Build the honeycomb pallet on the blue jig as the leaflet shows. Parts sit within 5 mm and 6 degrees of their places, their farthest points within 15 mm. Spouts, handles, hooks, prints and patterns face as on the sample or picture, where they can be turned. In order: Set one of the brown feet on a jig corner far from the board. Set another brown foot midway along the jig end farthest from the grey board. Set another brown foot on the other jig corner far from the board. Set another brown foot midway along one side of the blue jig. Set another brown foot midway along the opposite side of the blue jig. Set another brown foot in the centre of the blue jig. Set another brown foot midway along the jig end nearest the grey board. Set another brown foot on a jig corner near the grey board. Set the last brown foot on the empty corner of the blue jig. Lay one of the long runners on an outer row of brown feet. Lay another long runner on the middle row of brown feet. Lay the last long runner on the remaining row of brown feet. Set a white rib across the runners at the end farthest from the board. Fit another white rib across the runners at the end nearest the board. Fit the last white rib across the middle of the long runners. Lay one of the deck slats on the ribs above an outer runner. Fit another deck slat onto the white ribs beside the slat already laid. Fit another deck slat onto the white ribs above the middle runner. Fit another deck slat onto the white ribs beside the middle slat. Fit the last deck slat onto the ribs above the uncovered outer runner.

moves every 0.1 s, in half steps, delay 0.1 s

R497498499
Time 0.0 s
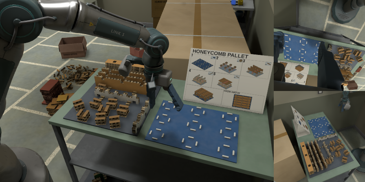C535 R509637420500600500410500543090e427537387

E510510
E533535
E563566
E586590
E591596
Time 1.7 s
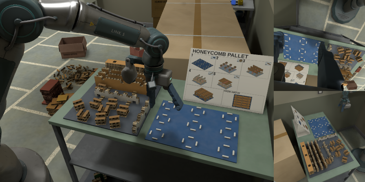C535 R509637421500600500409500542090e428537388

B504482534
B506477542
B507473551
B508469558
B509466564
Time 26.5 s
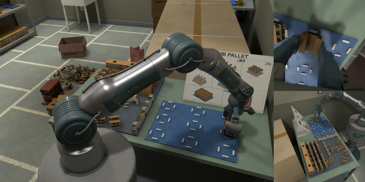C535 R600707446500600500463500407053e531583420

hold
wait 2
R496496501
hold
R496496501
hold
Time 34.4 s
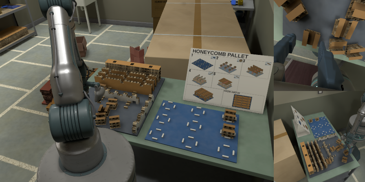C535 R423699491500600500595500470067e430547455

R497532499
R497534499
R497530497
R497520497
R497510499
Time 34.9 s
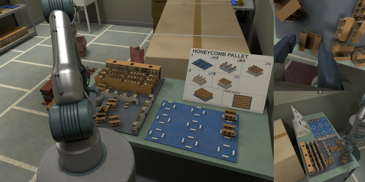C535 R422708491500600500595500470067e428553461

R497504499
hold
hold
R499496498502500499482
hold
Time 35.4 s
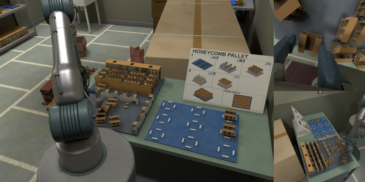C535 R422709491500600500595500470067e428554463

R499498498500500500500
hold
hold
R501498497
R501498497500500500493
R499498498500500500504
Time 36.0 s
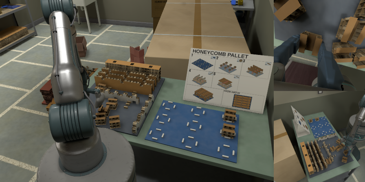C535 R422709491500600500595500470054e428554462

hold
hold
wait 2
R499490498
R501478497
R508458493500502500500
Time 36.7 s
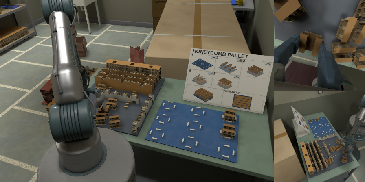C535 R422709491500600500595500470053e428554462

R521446487500506500500
R547446476500514500500
R571456467500520500500
R589470458500526500500
R596480455499528498500
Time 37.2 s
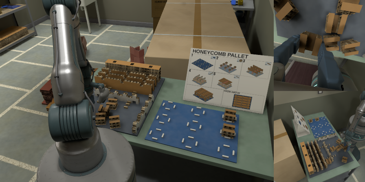C535 R432697487500600501592501461053e436544453

R599486456499528498500
R599488456499528498500
R601490454499528498500
R601490453499528498500
R601490454499528498500
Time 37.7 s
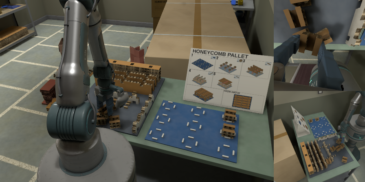C535 R458693475499600500579501439053e453539446

R601490454500528497500
R601490455500530497500
R602490455499530499500
R602494455498528499500
R601496453500528497500
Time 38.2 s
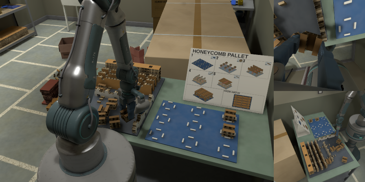C535 R486691464499600501559501419053e471537436

R602500454499528497500
R602504455499528497500
R602510454498528499500
R602512454499528497500
R601512455499528497500
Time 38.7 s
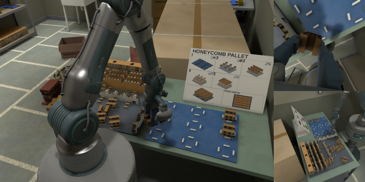C535 R510691453499600501539501408053e487539427

R601512455499530497500
R603514455499530498500
R601514456498528498500
R600514456498528498500
R601514456498528498500
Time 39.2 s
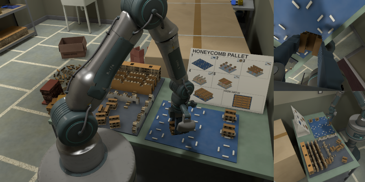C535 R540696440500600500510501401053e503546419

R602514456500528498500
R602514457500528498500
R599514456500528498500
R600514456498528498500
R597514459498528498500
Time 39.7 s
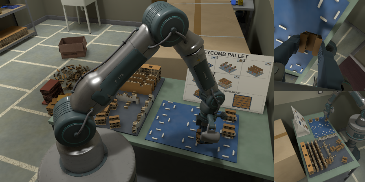C535 R568700428500600501483500401053e517556411

R590514461500526498500
R569518470499520498500
R544520481499512498500
R520518490499506498500
R504510499
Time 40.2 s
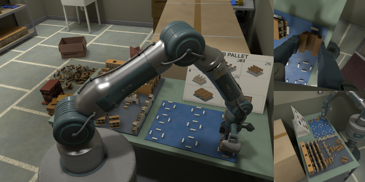C535 R589705419500600500464500407053e528569406

R498504501
hold
hold
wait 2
R496496501
R495496504
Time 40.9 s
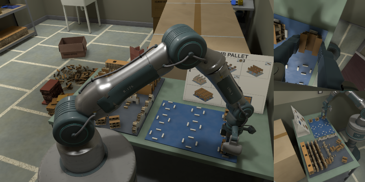C535 R590707418500600500463500407053e529570405

hold
hold
hold
R496500501
R496504501
R496510501
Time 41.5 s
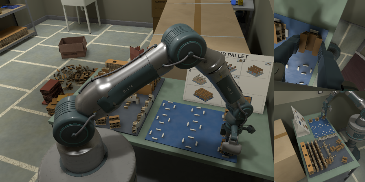C535 R589707419500600500463500407053e528570406

R498512501501500497500
R498512501
R497508499
hold
hold
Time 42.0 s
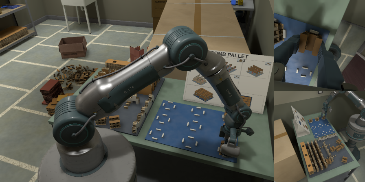C535 R589710419501600500463501407053e529572406

hold
hold
R498498501498500501510
hold
hold
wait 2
